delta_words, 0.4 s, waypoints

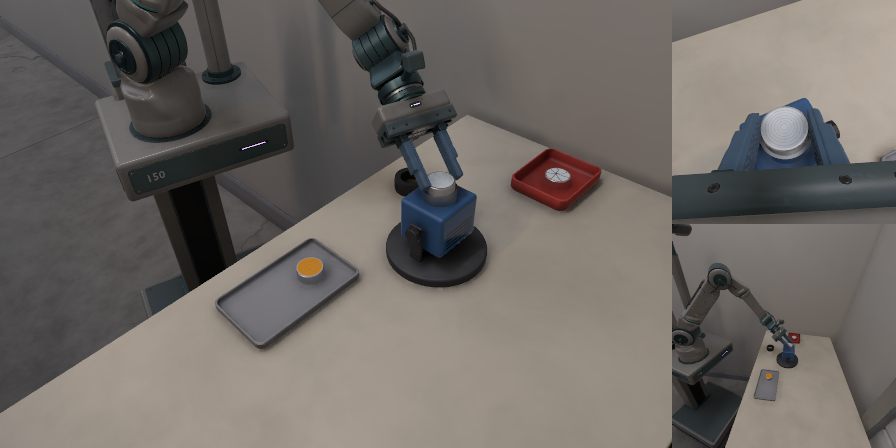R 115 488 653, 33 58 -74, -92 1 -40, 42. Camera 637, -5 66 75, 100 7 0

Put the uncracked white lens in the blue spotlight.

R right 0 tipaway 0 open 16
